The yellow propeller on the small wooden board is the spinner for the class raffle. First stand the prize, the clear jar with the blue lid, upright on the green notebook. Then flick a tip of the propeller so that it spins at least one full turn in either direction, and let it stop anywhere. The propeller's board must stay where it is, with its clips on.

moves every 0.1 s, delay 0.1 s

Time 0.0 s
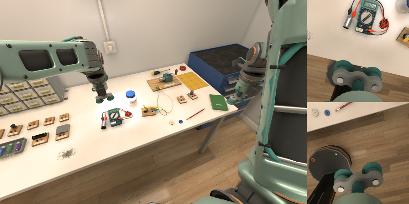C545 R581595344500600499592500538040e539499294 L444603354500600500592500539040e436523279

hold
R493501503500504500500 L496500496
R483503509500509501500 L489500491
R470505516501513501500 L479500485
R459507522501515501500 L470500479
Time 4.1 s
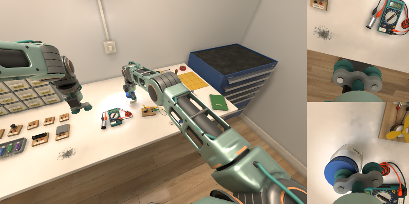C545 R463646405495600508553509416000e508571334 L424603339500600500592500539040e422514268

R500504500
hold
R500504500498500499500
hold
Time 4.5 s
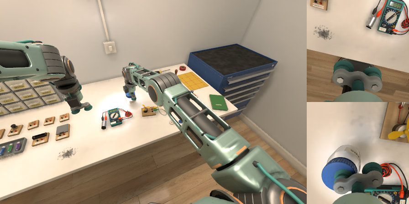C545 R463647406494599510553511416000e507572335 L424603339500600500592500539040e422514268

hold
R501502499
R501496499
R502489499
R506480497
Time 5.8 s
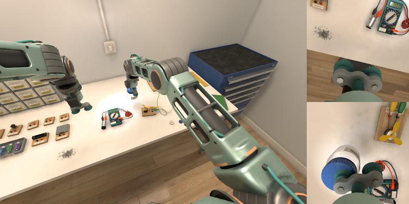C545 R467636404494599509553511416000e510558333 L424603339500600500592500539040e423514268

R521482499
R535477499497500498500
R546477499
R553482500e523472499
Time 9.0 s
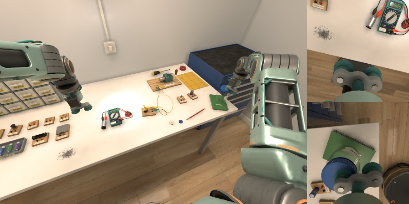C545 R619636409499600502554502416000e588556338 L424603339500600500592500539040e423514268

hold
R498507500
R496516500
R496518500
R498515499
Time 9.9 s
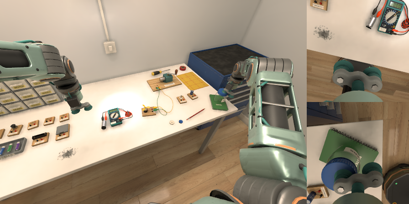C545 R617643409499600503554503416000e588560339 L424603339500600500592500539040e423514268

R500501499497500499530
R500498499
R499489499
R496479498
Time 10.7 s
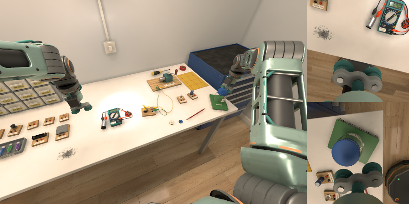C545 R608630407497600507552508415040e583547336 L424603339500600500592500539040e422514268

R447495493508502504500e472468491
R447497493508502504500e473473491
R446496493509502505500e476476490
R446495492509502505500
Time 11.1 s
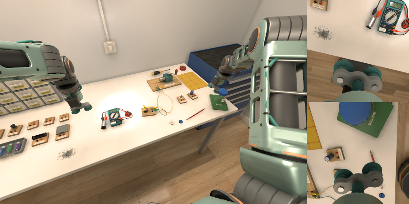C545 R585628404492598520549521415040e572532332 L424603339500600500592500539040e422514268

R446495492509502505500
R446496493509502505500
R446497493509502505500
R447496493508503504500
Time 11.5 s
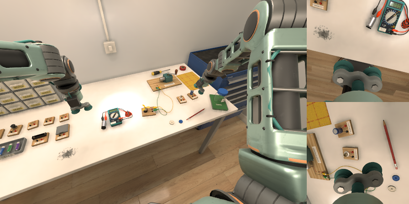C545 R562626400486593534544536418040e562523327 L424603339500600500592500539040e422514268

R446496492508502504500
R445496492509502505500
R446496493509502505500
R446496493509502505500e469495492
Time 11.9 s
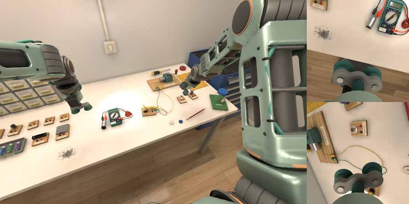C545 R539625397481587546538549422040e552518323 L424603339500600500592500539040e423514268

R446496492509502505500
R446496492509502504500
R446496492509502504500
R446496492509502505500
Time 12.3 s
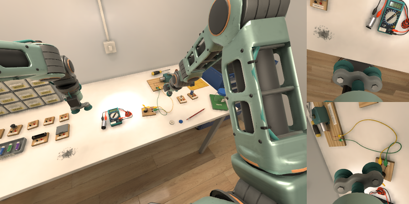C545 R516623393478579558532562428040e538517319 L424603339500600500592500539040e423514268

R446497492509502505500
R446499492509503504500
R448502493509503504500e456511488
R452504493509502505500e465513493
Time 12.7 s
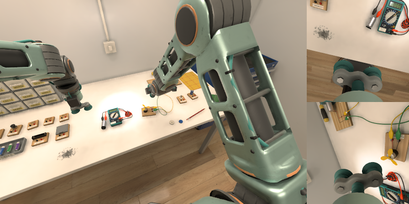C545 R493622390476569568525572436040e522518315 L424603339500600500592500539040e423514268

R463504495510502505500e481513501
R476504496509502504500e492512505
R489502498e496507504
R497500500502501501500e499502502
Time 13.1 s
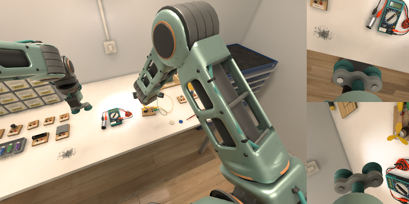C545 R479624387474558577519581445040e512524314 L424603339500600500592500539040e423514268

hold
hold
R491504503500496500500
R479510506500493500500
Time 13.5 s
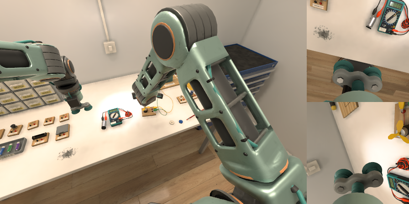C545 R478624388473557577519582446040e512525315 L424603339500600500592500539040e423514268

R468516509500492500500e496520515
R459519511500492500500e496527519
R456520513500492500500
R454521513500492500500
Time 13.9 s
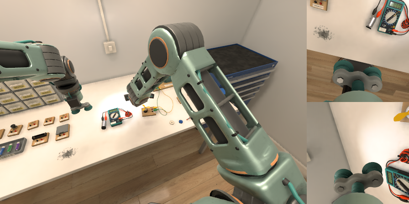C545 R465630391466558574524582448040e510533320 L424603339500600500592500539040e422514268

R454521513500492500500e491537516
R456520512500492500500e493537515
R467516510501492500500
R482515505501494500500
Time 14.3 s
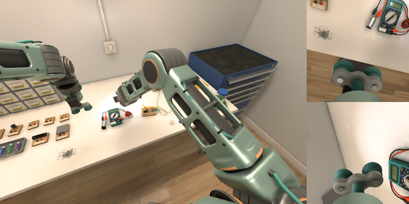C545 R444640397457558569531582451040e505548326 L424603339500600500592500539040e423514268

R527525493500506501500
R577536480500522501500
R621527468500535501500e525488511
R642508462500541500500e530482510
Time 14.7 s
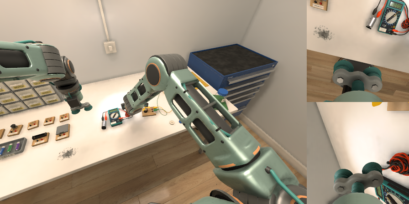C545 R457651394465558574525582448040e507553329 L424603339500600500592500539040e423514268

R625483465500536500500e529474504
R588469475501526499500
R549476487500515499500
R517490496500506499500
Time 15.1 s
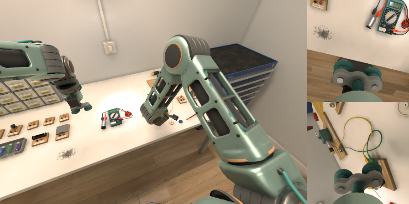C545 R509645380505557582496582443040e519542332 L424603339500600500592500539040e422514268

hold
hold
R500500500500501500500
hold
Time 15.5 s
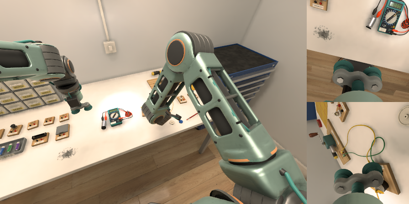C545 R511644380507557582495582443040e521540331 L424603339500600500592500539040e423514268

hold
hold
hold
R501490499
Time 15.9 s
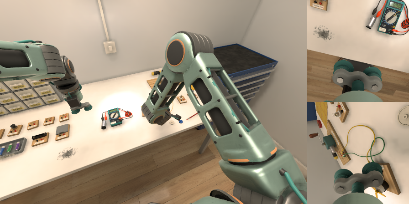C545 R511644380508557581495582443040e521540331 L424603339500600500592500539040e423514268

R502480496
R507473487
R513471477
R517475471
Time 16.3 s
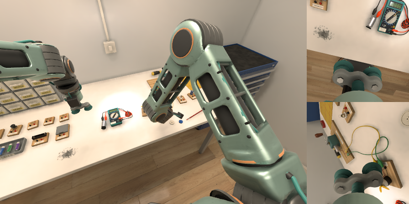C545 R513635376507557581495582443040e523534328 L424603339500600500592500539040e423514268

R517482470
R514489476
R509493484
R505496492
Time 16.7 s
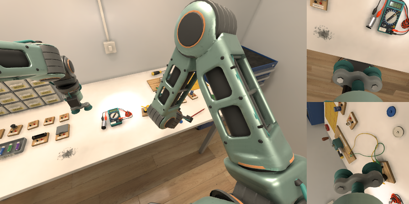C545 R520628365507557582495582443040e524525322 L424603339500600500592500539040e422514268

hold
hold
hold
hold
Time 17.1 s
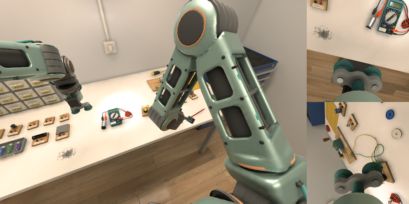C545 R521627364508557582495582443040e523524321 L424603339500600500592500539040e422514268

hold
hold
hold
hold
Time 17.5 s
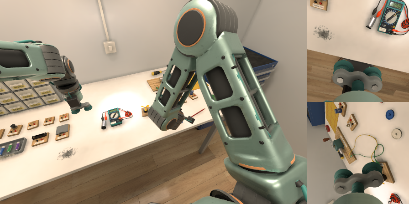C545 R521627364508557581495582443040e523524321 L424603339500600500592500539040e423514268

hold
hold
hold
hold
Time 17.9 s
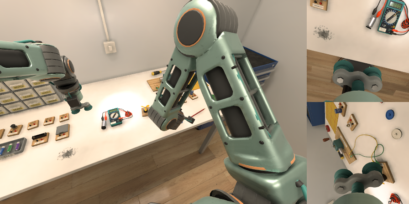C545 R521627364508557581495582443040e523524321 L424603339500600500592500539040e422514268

done
